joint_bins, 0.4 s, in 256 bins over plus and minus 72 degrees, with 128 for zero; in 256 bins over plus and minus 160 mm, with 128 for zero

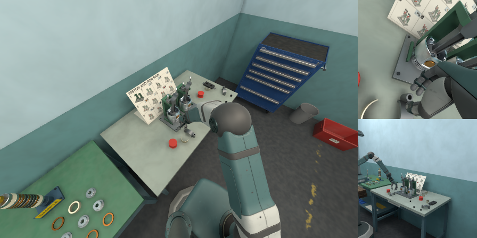R joints -56 48 98 8 -11, 370 481 82, -2 -22 -97, 41 89 -21, 23, tips 15 28 124, 24 65 125, 6 65 125. Torso joints 701. Base. Head 40 55. Camera -5 219 842, 44 37 -82, 64 -77 0

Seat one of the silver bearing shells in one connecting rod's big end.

123 134 113 164 67 59 128 128 128 128 128 128 128 128 128 128 128 128 128 128 128
